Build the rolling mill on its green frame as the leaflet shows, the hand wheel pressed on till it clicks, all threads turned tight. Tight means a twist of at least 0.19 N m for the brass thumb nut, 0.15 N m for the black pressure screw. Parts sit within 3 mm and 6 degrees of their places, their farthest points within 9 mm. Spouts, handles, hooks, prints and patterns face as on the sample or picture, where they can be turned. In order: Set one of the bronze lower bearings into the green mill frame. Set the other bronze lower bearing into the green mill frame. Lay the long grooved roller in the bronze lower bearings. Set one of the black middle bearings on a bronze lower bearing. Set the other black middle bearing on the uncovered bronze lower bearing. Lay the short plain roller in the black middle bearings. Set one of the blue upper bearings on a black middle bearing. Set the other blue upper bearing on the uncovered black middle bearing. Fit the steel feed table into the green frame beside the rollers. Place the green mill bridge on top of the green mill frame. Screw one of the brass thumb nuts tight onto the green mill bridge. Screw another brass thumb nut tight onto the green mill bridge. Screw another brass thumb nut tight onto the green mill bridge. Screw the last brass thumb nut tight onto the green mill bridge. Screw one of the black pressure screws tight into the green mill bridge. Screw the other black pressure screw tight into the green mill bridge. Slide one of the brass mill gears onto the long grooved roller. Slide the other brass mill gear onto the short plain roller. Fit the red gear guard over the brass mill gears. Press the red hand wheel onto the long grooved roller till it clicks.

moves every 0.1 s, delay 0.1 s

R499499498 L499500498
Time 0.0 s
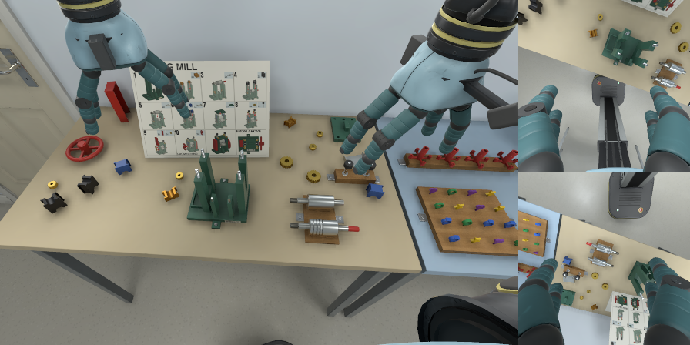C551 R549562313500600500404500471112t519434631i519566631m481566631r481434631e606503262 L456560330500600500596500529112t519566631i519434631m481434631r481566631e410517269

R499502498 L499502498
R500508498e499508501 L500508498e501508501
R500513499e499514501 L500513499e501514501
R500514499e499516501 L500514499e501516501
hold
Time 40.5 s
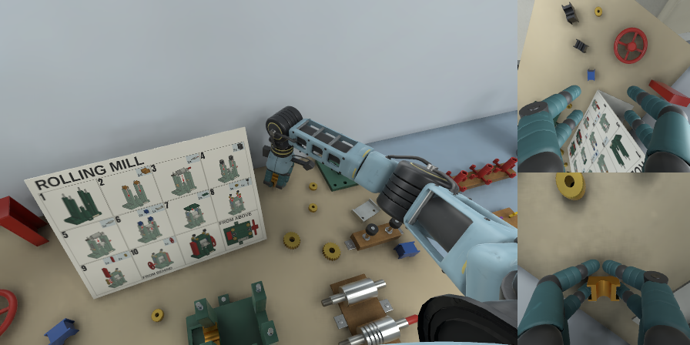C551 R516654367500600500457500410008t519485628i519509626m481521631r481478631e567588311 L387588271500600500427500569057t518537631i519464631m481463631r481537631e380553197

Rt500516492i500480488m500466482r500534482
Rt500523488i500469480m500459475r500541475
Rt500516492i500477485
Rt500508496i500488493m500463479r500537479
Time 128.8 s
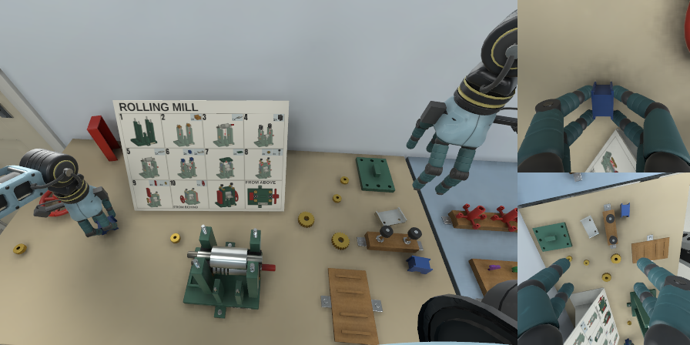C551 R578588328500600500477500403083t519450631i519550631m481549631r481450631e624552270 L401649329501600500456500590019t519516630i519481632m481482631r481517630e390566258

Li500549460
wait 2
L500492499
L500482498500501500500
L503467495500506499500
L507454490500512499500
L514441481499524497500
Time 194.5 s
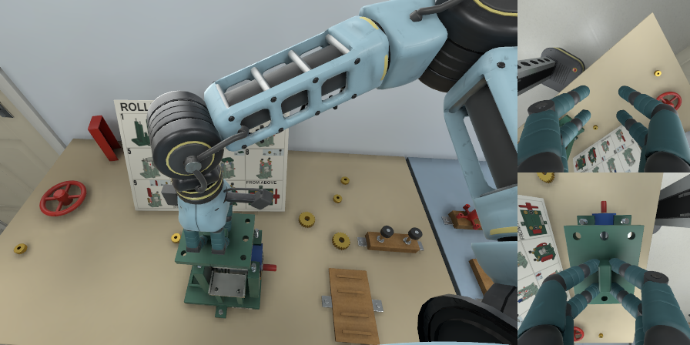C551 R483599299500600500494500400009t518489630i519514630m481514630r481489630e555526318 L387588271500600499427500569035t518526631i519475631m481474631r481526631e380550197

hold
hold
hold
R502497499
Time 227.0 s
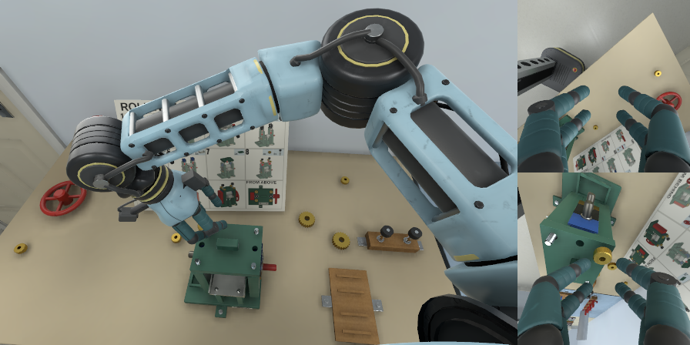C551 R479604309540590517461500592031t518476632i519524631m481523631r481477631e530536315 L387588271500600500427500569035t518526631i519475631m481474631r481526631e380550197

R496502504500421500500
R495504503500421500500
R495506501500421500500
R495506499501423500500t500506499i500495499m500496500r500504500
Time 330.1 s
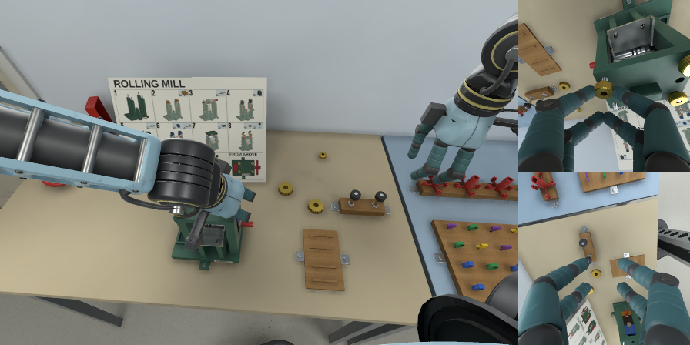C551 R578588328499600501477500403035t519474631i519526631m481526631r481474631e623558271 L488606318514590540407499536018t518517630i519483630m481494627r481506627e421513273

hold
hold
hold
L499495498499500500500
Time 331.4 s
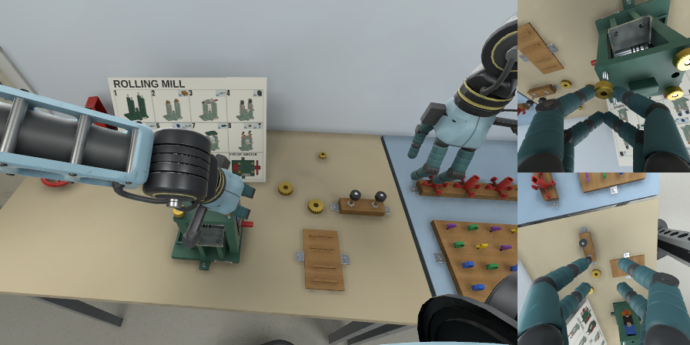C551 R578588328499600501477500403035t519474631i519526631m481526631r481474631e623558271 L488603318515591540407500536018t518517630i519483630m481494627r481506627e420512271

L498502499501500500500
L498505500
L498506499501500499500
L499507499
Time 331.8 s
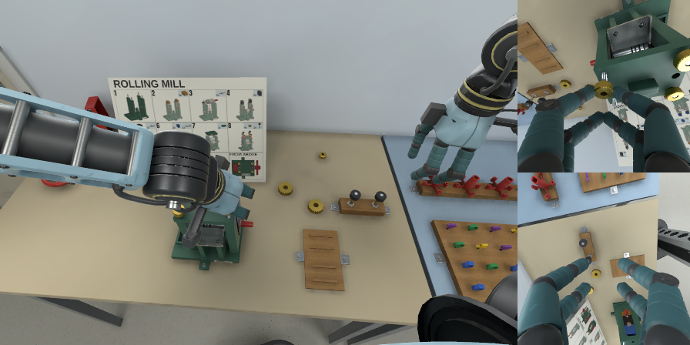C551 R578588328499600501477500403035t519474631i519526631m481526631r481474631e623558271 L488604318515590540407499536018t518517630i519483630m481494627r481506627e420512271

L499507499
L499507499
L499506499
hold
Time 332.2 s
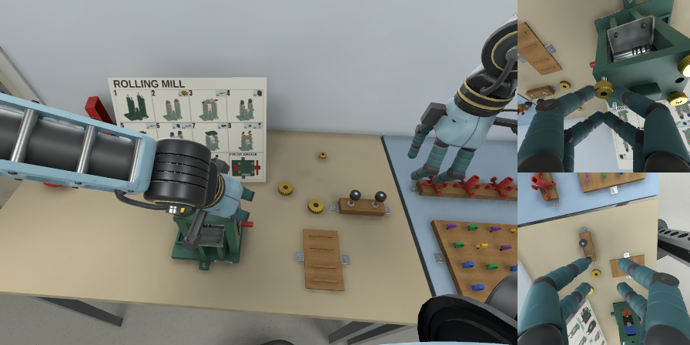C551 R578588328499600501477500403035t519474631i519526631m481526631r481474631e623558271 L488606318516590541407500536018t518517630i519483630m481494627r481506627e420514272

hold
hold
hold
L501499498500523500500t500483493i500526487m500513493r500487493e489504497
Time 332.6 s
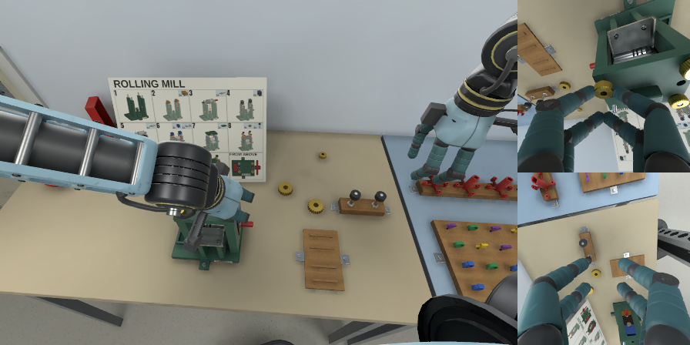C551 R578588328499600501477501403035t519474631i519526631m481526631r481474631e623558271 L488607318516590540407500536018t518517630i519483630m481494627r481506627e420514273

L503500496500547501500t500472486i500540474m500527481r500473481
L504499495500565500500t500466479i500547462m500534470r500465470e457537498
L503499494501573500500i500547461e455554502
L502499494501576499500t500465478m500535469r500466469
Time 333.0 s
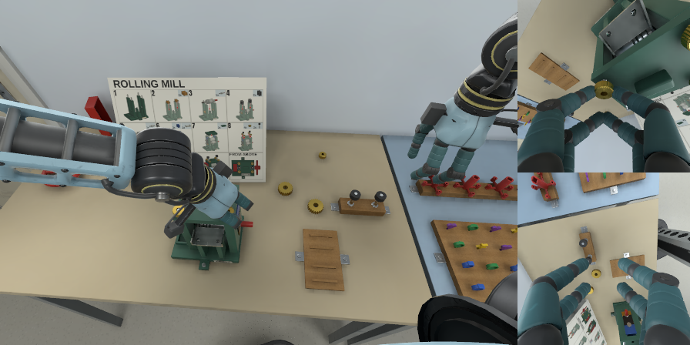C551 R578588328499600501477500403035t519474631i519526631m481526631r481474631e623558271 L489607317531591528433500574016t519516630i519484630m481495627r481504626e413518272

L500499493501579499500
L499499493500580499500t500466479
L498499493500582499500
L496499493500582498500
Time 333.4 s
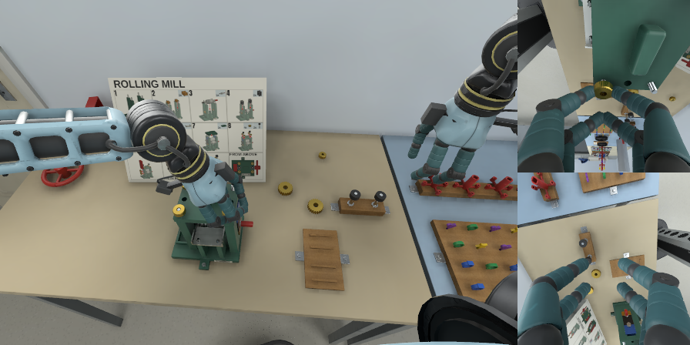C551 R578588328499600501477501403035t519474631i519526631m481526631r481474631e623558271 L490607315541591495511500599016t518515630i519483630m481495627r481504626e405536275

L495499494500582498500
L494499495500581499500
L493499496500581500500e553503521
L493499498500581500500e556497518
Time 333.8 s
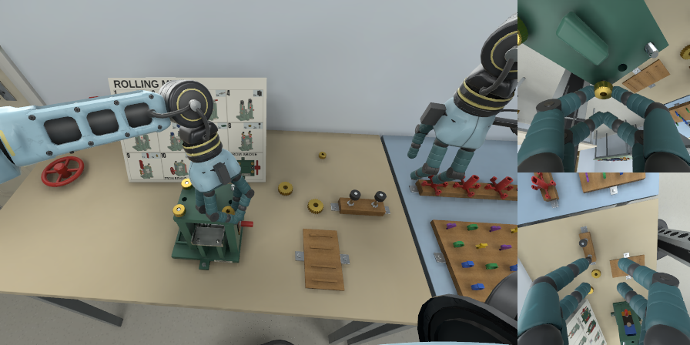C551 R578588328500600501477501403035t519474631i519526631m481526631r481474631e623558271 L488607312523590464584500554016t518515630i519483630m481495627r481504626e415545282

L492499500500582501500
L493499501500582501500
L493499503501581501500
L494499504501581501500
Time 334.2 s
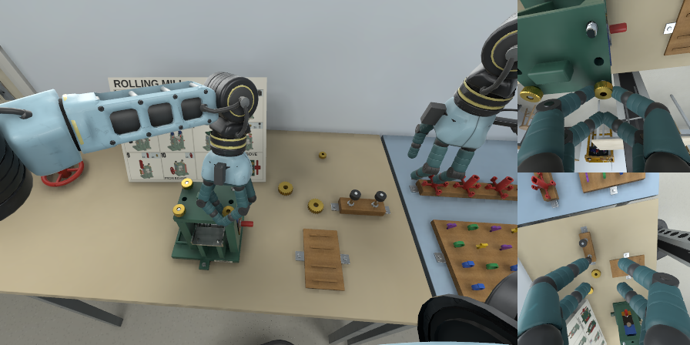C551 R578588328500600501477501403035t518474631i519526631m481526631r481474631e623558271 L485607311487590459595499469016t518515630i519484630m481495627r481504626e431544287

L495499505501581501500
L496499506501581501500e511484499
L498499507501581502500e502481497
L500499507501581502500i500548460e495480496
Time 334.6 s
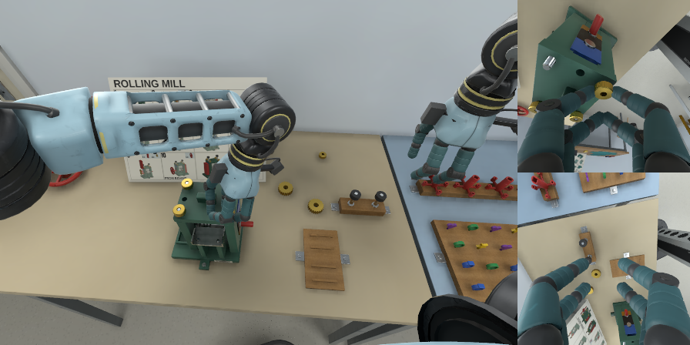C551 R578588328499600501477500403035t519474631i519526631m481526631r481474631e623558271 L483607313461591484537500407016t518516630i519484630m481495627r481504626e438542288

L501499507501582501500
L503499507501582501500
L504499506501581501500
L505499505501581501500
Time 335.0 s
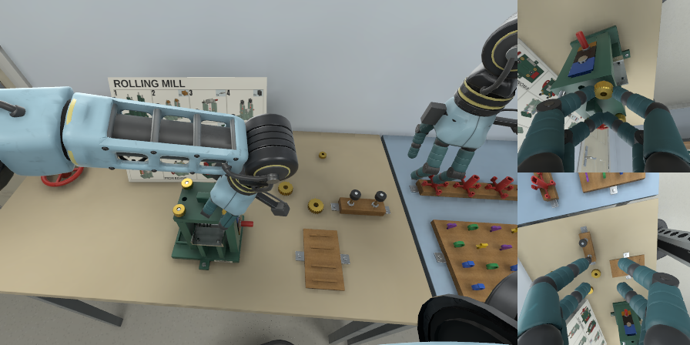C551 R578588328499600501477500403035t519474631i519526631m481526631r481474631e623558271 L483607317463590521452500412016t518516630i519484630m481495627r481504626e434536286

L506499503501580501500t500470483i500543468m500531475r500470475
L506499501501562501500t500487495i500521491m500515492r500486492
L504499500t500501500i500499500m500499500r500501500
L502499499501517501500t500503500i500497500m500497500r500503500
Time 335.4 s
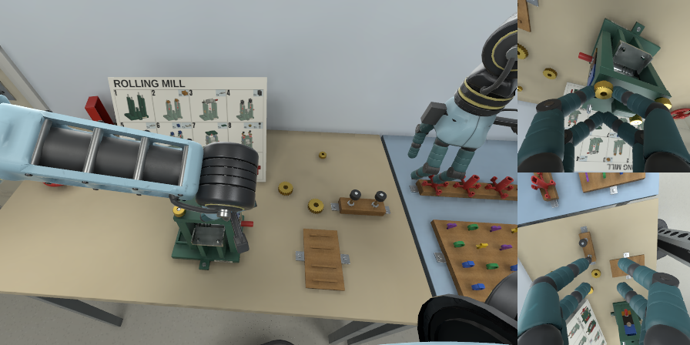C551 R578588328499600501477500403035t519474631i519526631m481526631r481474631e623558271 L485607318488590542404500472017t518517630i519483631m481495627r481505627e422532282

Lt500504500i500495500m500496500r500504500
L500499499t500505500i500494500m500489502r500510502
Lt500506500i500496500m500488503r500512503
Lm500488503r500512503
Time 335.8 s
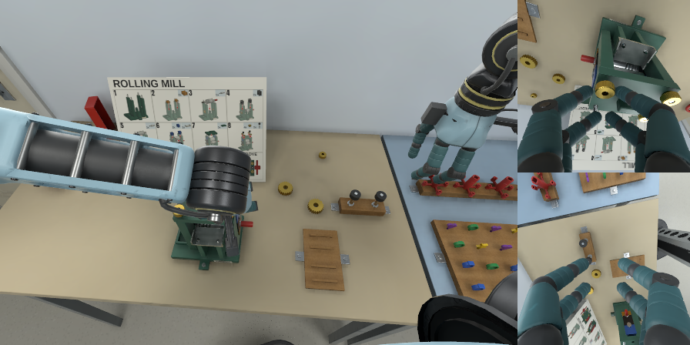C551 R578588328499600501477500403035t519474631i519526631m481526631r481474631e623558271 L486607318491590543402500481028t518522630i519478631m481487628r481512628e419532281

L498500499500498500500t500500501m500492502r500509502
L497498498500480500500
L496495498500457500500m500497501r500503501
L495492497501437500500
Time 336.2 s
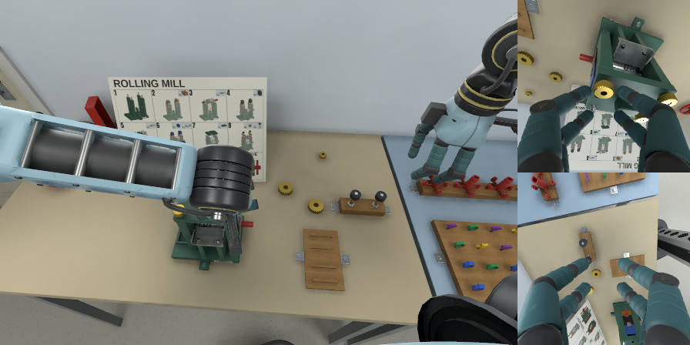C551 R578588328500600501477501403035t519474631i519526631m481526631r481474631e623558271 L485607318487590542404500471031t518524631i519477631m481478631r481522630e421532281

L496491495501427500500
L496493493501423500500
L496495492501422500500
L497498491501421500500
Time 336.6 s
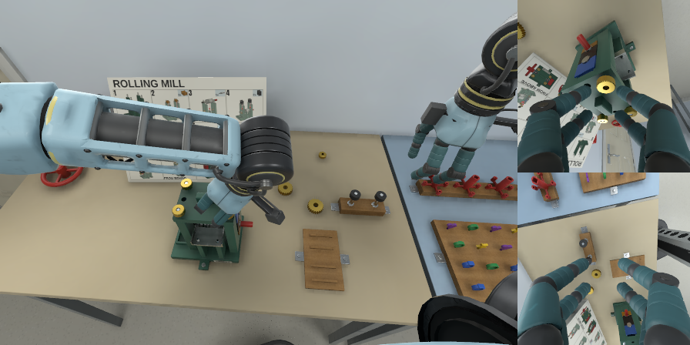C551 R578588328499600501477500403035t519474631i519526631m481526631r481474631e623558271 L483604317462590521452500412030t518523631i519477631m481477631r481523631e431533285

L499499491501421500500
L501499491500421500500
L502499491500421500500
L503499492500421500500e493511501
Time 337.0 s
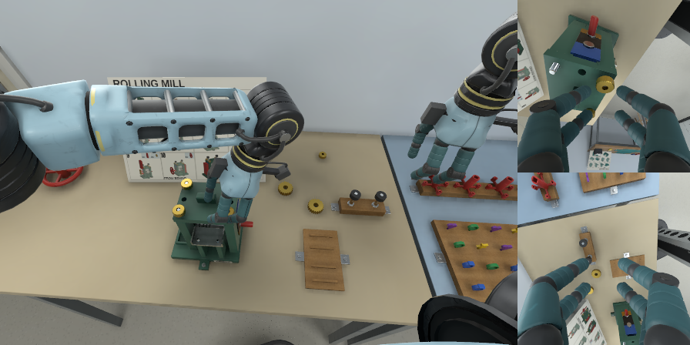C551 R578588328500600501477501403035t519474631i519526631m481526631r481474631e623558271 L483604314460590484537500407030t518523631i519477631m481477631r481523631e438539287

L504500494500421500500
L504500495500421500500
L505500497500421500500
L506499498500421500500
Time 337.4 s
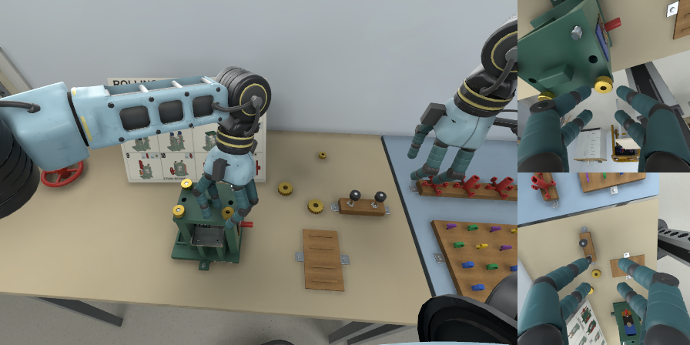C551 R578589328499600501477501403035t519474631i519526631m481526631r481474631e623558271 L485605311486590459595500468030t518523631i519477631m481477631r481523631e434542287

L506499499500421500500e455498488
L506499501500421500500e450494482
L505499502500421499500e451489479
L504499503500421499500e454485476
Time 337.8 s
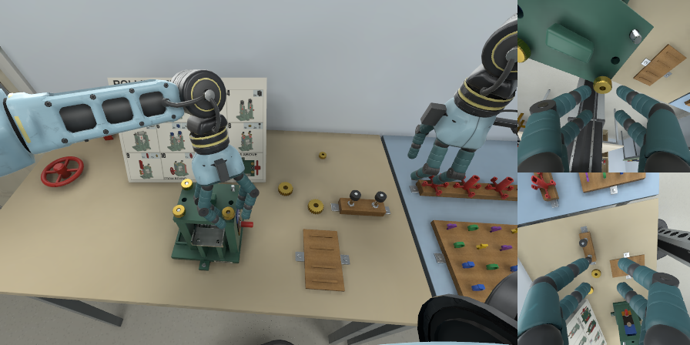C551 R578589328499600501477500403035t519474631i519526631m481526631r481474631e623558271 L488605312521591464586500551030t518523631i519477631m481477631r481523631e420542284

L503498504500421498500e460478474
L502498505500420498500e470470475
L501498505500421498500e484458477
L500500504500423498500
